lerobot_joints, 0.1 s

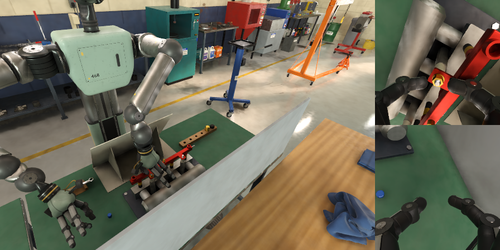R joints 81 76 -117 109 -8 -7 125, 578 -315 141, 64 39 -66, 77 -38 51, 30, tips 0 -25 144, 23 102 129, 0 23 146, -23 101 131. L joints 104 -7 -129 82 -54 13 -157, 547 -40 137, 11 4 -99, -91 -39 -12, 26, tips 0 23 129, 23 -103 129, 0 -21 130, -23 -103 129. Torso joints 871. Base. Camera 1022 -284 833, -58 54 -61, 65 76 5
{"right_j1.pos": 81.1, "right_j2.pos": 75.6, "right_j3.pos": -116.7, "right_j4.pos": 109.0, "right_j5.pos": -7.7, "right_j6.pos": -7.4, "right_j7.pos": 125.4, "right_grip.pos": 24, "right_thumb_x.pos": 0.0, "right_thumb_y.pos": -24.7, "right_thumb_z.pos": 144.4, "right_index_x.pos": 23.0, "right_index_y.pos": 102.2, "right_index_z.pos": 129.5, "right_middle_x.pos": 0.0, "right_middle_y.pos": 22.9, "right_middle_z.pos": 146.3, "right_ring_x.pos": -23.0, "right_ring_y.pos": 100.6, "right_ring_z.pos": 131.0, "left_j1.pos": 104.1, "left_j2.pos": -7.2, "left_j3.pos": -129.1, "left_j4.pos": 81.6, "left_j5.pos": -53.6, "left_j6.pos": 12.8, "left_j7.pos": -157.1, "left_grip.pos": 21, "left_thumb_x.pos": 0.0, "left_thumb_y.pos": 22.9, "left_thumb_z.pos": 128.6, "left_index_x.pos": 23.0, "left_index_y.pos": -102.6, "left_index_z.pos": 129.2, "left_middle_x.pos": 0.0, "left_middle_y.pos": -21.1, "left_middle_z.pos": 130.3, "left_ring_x.pos": -23.0, "left_ring_y.pos": -102.6, "left_ring_z.pos": 129.1, "t1.pos": 871.4, "forward.pos": 0.0, "left.pos": 0.0, "turn_left.pos": 0.0}

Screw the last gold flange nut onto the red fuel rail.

{"right_j1.pos": 81.0, "right_j2.pos": 75.6, "right_j3.pos": -116.8, "right_j4.pos": 109.0, "right_j5.pos": -7.7, "right_j6.pos": -7.4, "right_j7.pos": 125.4, "right_grip.pos": 24, "right_thumb_x.pos": 0.0, "right_thumb_y.pos": -25.6, "right_thumb_z.pos": 144.3, "right_index_x.pos": 23.0, "right_index_y.pos": 102.2, "right_index_z.pos": 129.2, "right_middle_x.pos": 0.0, "right_middle_y.pos": 23.0, "right_middle_z.pos": 146.2, "right_ring_x.pos": -23.0, "right_ring_y.pos": 103.4, "right_ring_z.pos": 128.3, "left_j1.pos": 104.3, "left_j2.pos": -7.0, "left_j3.pos": -128.7, "left_j4.pos": 81.7, "left_j5.pos": -54.1, "left_j6.pos": 13.0, "left_j7.pos": -156.1, "left_grip.pos": 21, "left_thumb_x.pos": 0.0, "left_thumb_y.pos": 22.9, "left_thumb_z.pos": 128.7, "left_index_x.pos": 23.0, "left_index_y.pos": -103.1, "left_index_z.pos": 128.9, "left_middle_x.pos": 0.0, "left_middle_y.pos": -21.5, "left_middle_z.pos": 130.2, "left_ring_x.pos": -23.0, "left_ring_y.pos": -102.5, "left_ring_z.pos": 130.0, "t1.pos": 871.5, "forward.pos": 0.0, "left.pos": 0.0, "turn_left.pos": 0.0}
